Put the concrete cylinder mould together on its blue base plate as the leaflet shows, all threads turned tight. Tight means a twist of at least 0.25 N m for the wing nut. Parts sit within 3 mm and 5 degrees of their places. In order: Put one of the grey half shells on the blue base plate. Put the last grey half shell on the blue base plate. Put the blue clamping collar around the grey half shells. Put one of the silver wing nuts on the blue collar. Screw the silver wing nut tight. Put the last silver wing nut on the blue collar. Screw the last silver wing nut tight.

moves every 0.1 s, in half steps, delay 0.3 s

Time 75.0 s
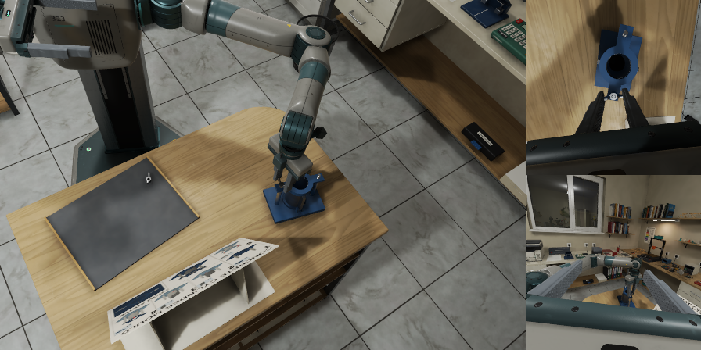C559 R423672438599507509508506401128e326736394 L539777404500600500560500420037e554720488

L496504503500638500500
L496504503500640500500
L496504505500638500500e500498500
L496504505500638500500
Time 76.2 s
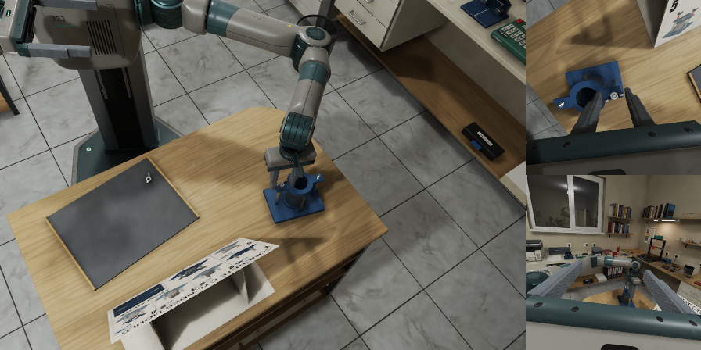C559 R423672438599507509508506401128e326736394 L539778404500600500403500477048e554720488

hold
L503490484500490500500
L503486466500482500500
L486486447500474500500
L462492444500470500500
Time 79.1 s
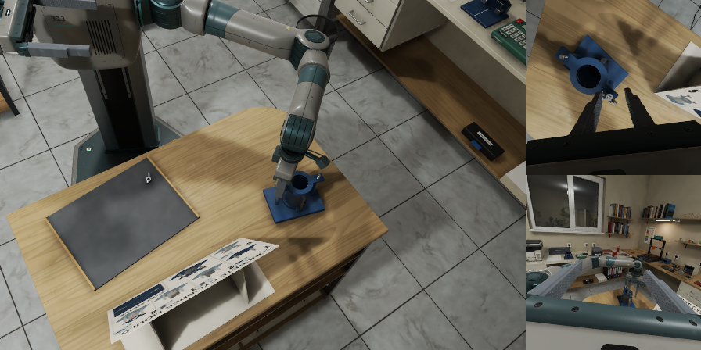C559 R423671438599507509508506401128e326736394 L541776401499600500467500405048e553721485

L429496491498470499500
L428496521498472499500
L454496549498472499500
L492498563500470500500
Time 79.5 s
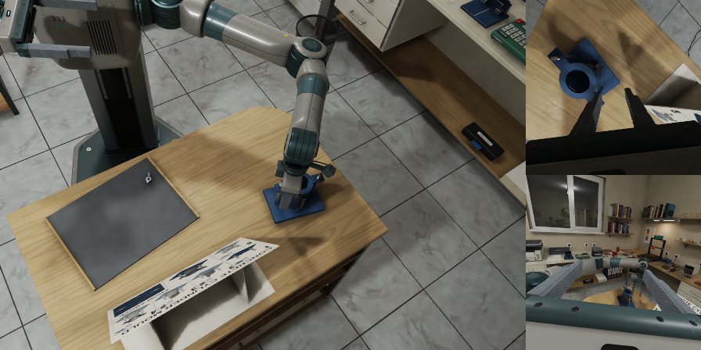C559 R423672437599507509508506401128e326736394 L539777392500600501485501401048e550721477

L537498557500470500500
L569498542501470503500
L582498510502470501500
L578500480502470501500
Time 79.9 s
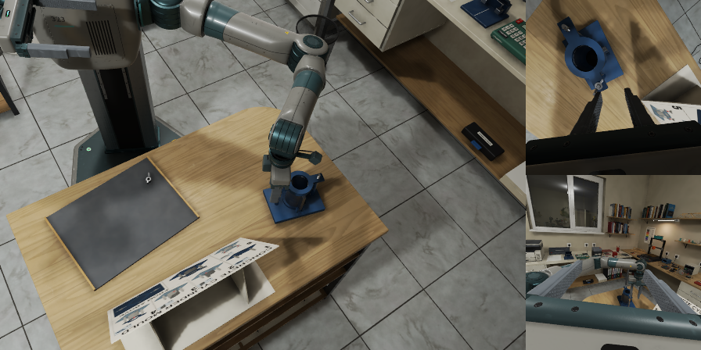C559 R423672437599507509508506401128e326736394 L533777399501600499501499400047e552721480

L542500454500470500500
L502498439499470497500
L461496448499470497500
L434496466499472497500
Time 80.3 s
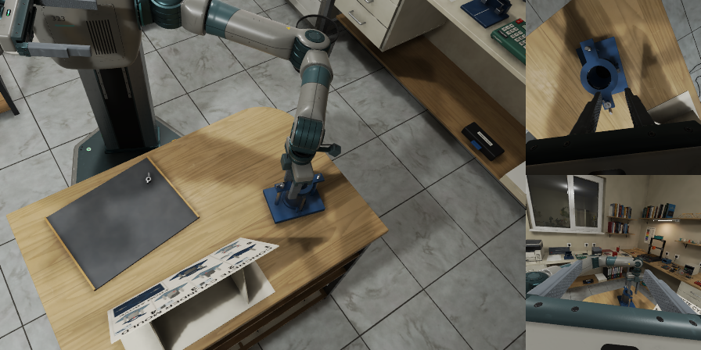C559 R423671438599507509508506401128e326736394 L546777400499600500519500402048e553721485

L430496502498470499500
L442496534498470499500
L481498562500470500500e518494546
L518498573501470503500
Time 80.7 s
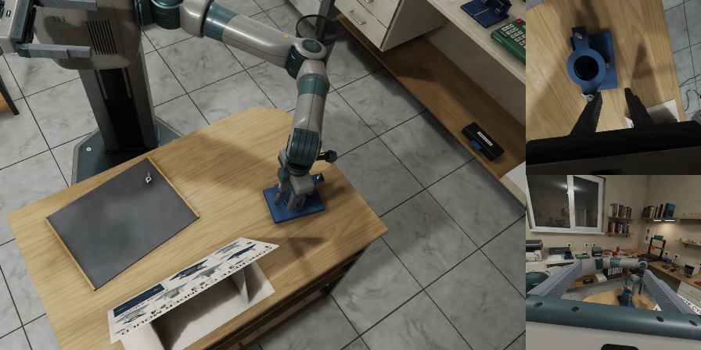C559 R423672437599507509508506401128e326736394 L541777392500600500536500407048e551722477

L540498564501470503500
L545498546502470501500
L516498523500470500500
L482498505500472500500
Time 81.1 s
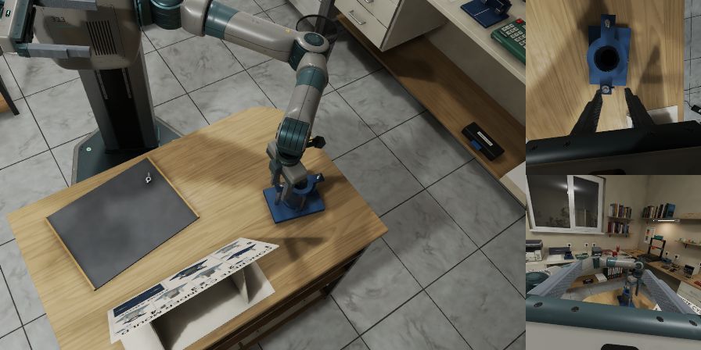C559 R423672438599507509508506401128e326736394 L538777401501600499552499414047e553721483

L470498499
L477498498500490500500
hold
hold
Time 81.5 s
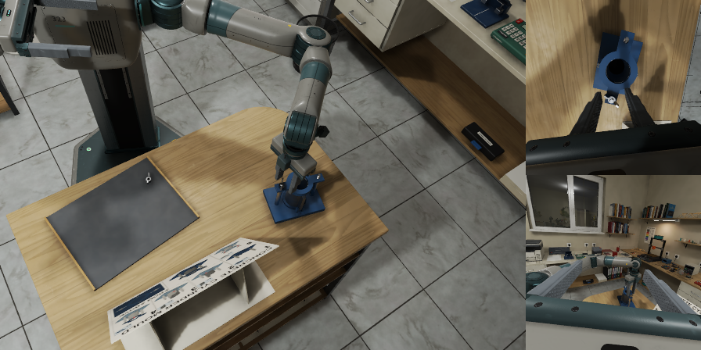C559 R423672438599507509508506401128e326736394 L540777405500600499566499424048e555721489

hold
hold
L497496501500474500500
L497496501500450500466
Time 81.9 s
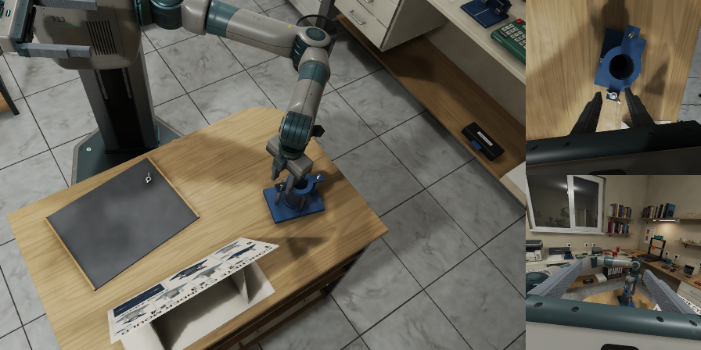C559 R423672438599507509508506401128e326736394 L539777404500600499568500426048e554721488

L498500504500450500500
L498504504500478500500
L499504502500536500500
L497502501500588500500
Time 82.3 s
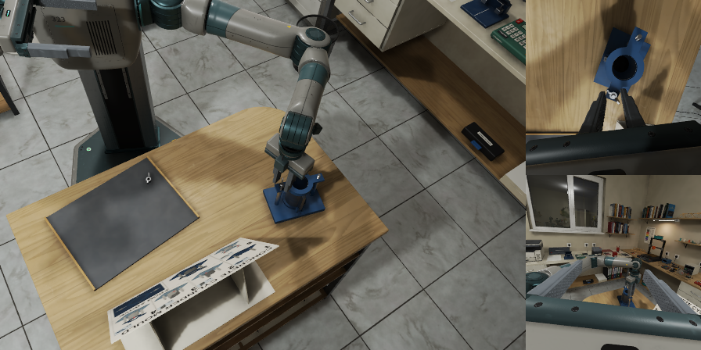C559 R423672438599507509508506401128e326736394 L539777404500600500579500438016e554721488

L497500501500624500500
L497500501500638500500e499496497
L497498501500642500500
L496498503500642500500
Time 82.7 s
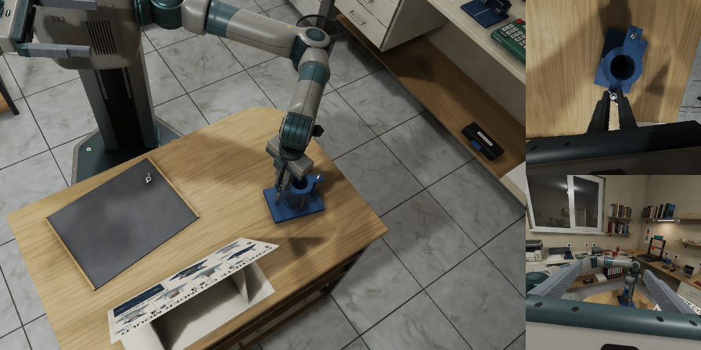C559 R423672438599507509508506401128e326736394 L539778404500600500563500422015e554721488

L496498503500642500500
L496498503500642500500
L498498504500642500500
L498498504500642500500
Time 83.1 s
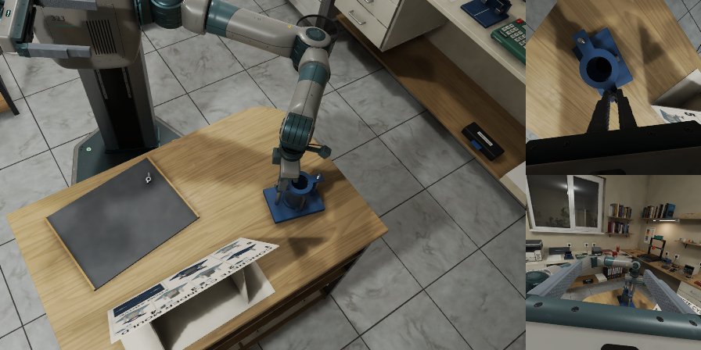C559 R423672437599507509508506401128e326736394 L539778404500600500486500401015e554721488

L498498504500642500500e500496500
L498498504500642500500
L498498504500642500500
L498498504500642500500
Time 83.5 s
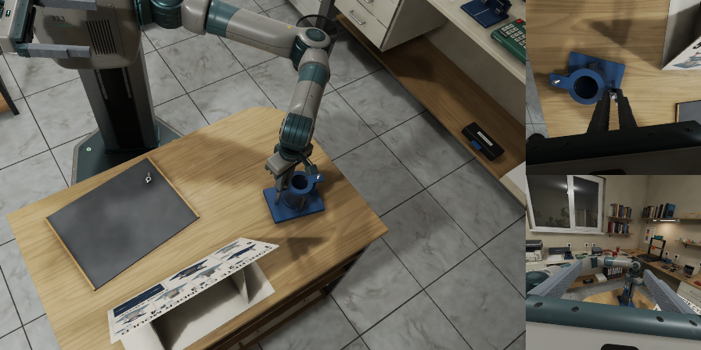C559 R423672437599507509508506401128e326736394 L539778404500600500418500443015e554721487

L498498504500642500500
L498498504500640500500
L498498504500622500500
L498498504500602500500
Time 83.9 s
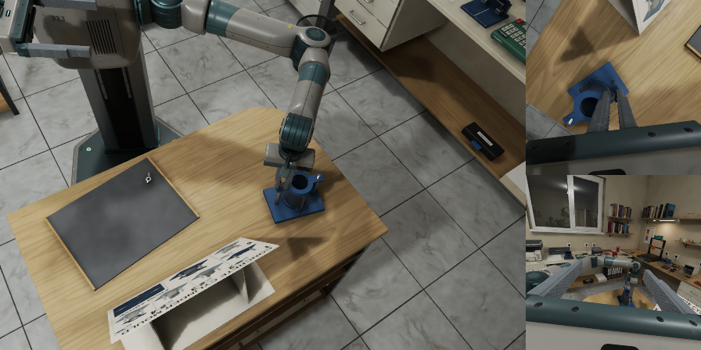C559 R423672437599507509508506401128e326736394 L539778404500600500402500522015e554721488

L498498504500586500500
L498498504500576500500e499494493
L498498504500552500500
L498498504500528500500
